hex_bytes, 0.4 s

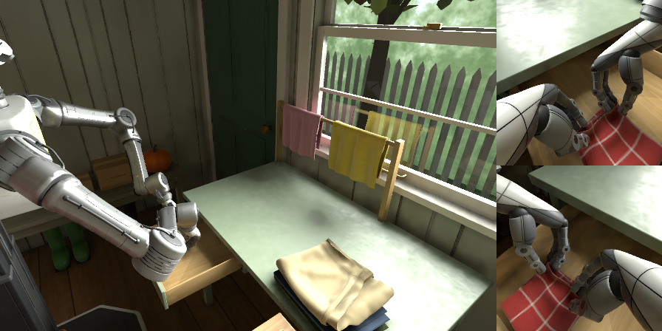R -307 859 941, -59 80 -11, 53 48 70, 12, tips 16 37 134, 24 65 136, 6 65 135, -11 65 131. L -347 858 1016, -21 83 -51, -90 -36 -23, 12, tips 16 -36 134, 24 -65 135, 6 -65 136, -12 -66 131. Base. Camera 1598, -1 46 89, 100 2 0

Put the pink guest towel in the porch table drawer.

7E68C47737A17ED7E0D477FB7E38008008238008008198018008208007EC72879785A7F680ED087F68308018067D78028007EC7FF8027EB800800800800
